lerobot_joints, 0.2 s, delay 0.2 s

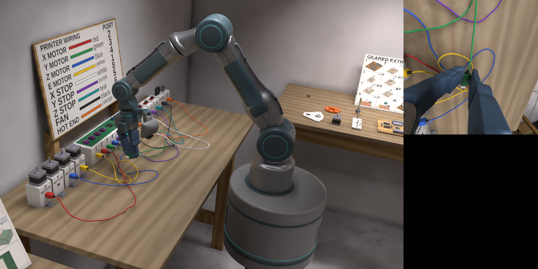R joints -6 31 103 4 55 -69, 531 66 921, -16 4 -99, -94 29 16, 14. Torso joints 143. Base. Camera -115 1342 1701, 26 -86 -43, -94 -33 7
{"j1.pos": -5.9, "j2.pos": 30.7, "j3.pos": 103.0, "j4.pos": 3.9, "j5.pos": 55.0, "j6.pos": -69.4, "grip.pos": 16, "t1.pos": 143.0, "forward.pos": 0.0, "left.pos": 0.0, "turn_left.pos": 0.0}

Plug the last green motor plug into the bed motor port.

{"j1.pos": -10.4, "j2.pos": 31.9, "j3.pos": 100.3, "j4.pos": 6.1, "j5.pos": 55.7, "j6.pos": -61.3, "grip.pos": 6, "t1.pos": 143.1, "forward.pos": 0.1, "left.pos": 0.0, "turn_left.pos": 0.0}
